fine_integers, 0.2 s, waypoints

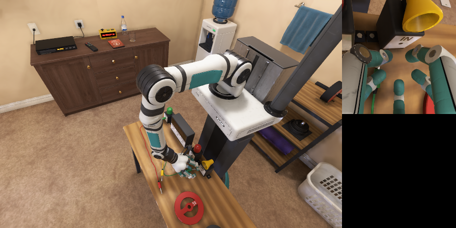R 232 146 54, -65 41 -64, 68 70 -23, 42, tips 0 -29 147, 28 -9 146, 17 23 146, -17 24 147, -28 -9 146. Base. Camera 555 425 931, -32 -60 -73, -91 41 6
23151,14626,5359,-9639,-20589,-1340,4185,0,-2911,14663,2782,-901,14645,1701,2302,14625,-1706,2350,14659,-2799,-904,14644,0,0,0

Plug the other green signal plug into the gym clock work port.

23215,14491,5265,-9417,-20687,-1220,4217,0,-2941,14652,2750,-847,14648,1703,2316,14621,-1681,2348,14662,-2757,-940,14660,-9,-5,-1
